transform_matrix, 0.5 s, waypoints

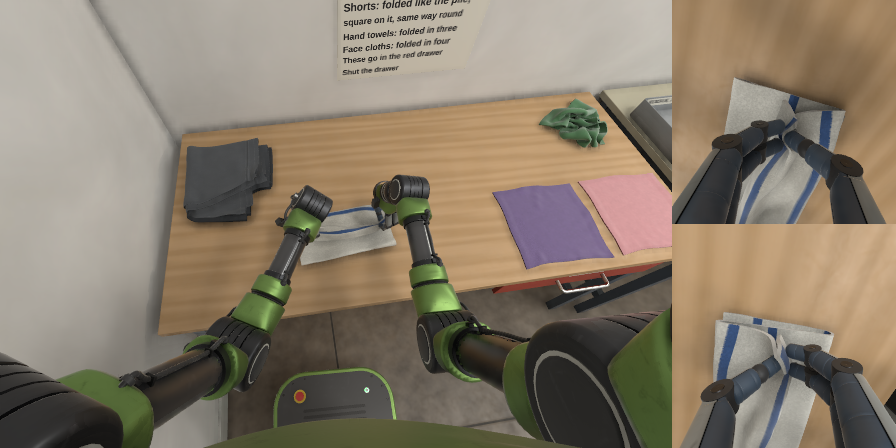R 584 -191 857, -5 -1 -100, -91 -40 5, 3, tips 0 -10 143, 12 10 145, -12 10 145. L 562 37 858, -6 -1 -100, 94 35 -5, 0, tips 0 9 145, 12 -7 147, -12 -8 146. Base. Head -5 60. Camera 101 -6 1705, 50 -4 -87, -9 -100 0
right matrix: 0.405 -0.913 -0.051 0.584 -0.914 -0.405 -0.011 -0.191 -0.011 0.051 -0.999 0.857; gripper: 0.003; thumb: 0.000 -0.010 0.143; index: 0.012 0.010 0.145; middle: -0.012 0.010 0.145
left matrix: -0.350 0.935 -0.056 0.562 0.937 0.350 -0.007 0.037 0.013 -0.055 -0.998 0.858; gripper: 0.000; thumb: 0.000 0.009 0.145; index: 0.012 -0.007 0.147; middle: -0.012 -0.008 0.146
base: 0.000 0.000 0.000
head: -0.086 1.047

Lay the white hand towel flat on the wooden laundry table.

right matrix: 0.413 -0.909 -0.051 0.579 -0.911 -0.413 -0.002 -0.191 -0.019 0.047 -0.999 0.853; gripper: 0.000; thumb: 0.000 0.009 0.133; index: 0.012 -0.005 0.138; middle: -0.012 -0.006 0.138
left matrix: -0.358 0.932 -0.057 0.554 0.934 0.358 -0.007 0.037 0.013 -0.055 -0.998 0.853; thumb: 0.000 -0.015 0.131; index: 0.012 0.012 0.137; middle: -0.012 0.012 0.136
head: -0.084 1.047
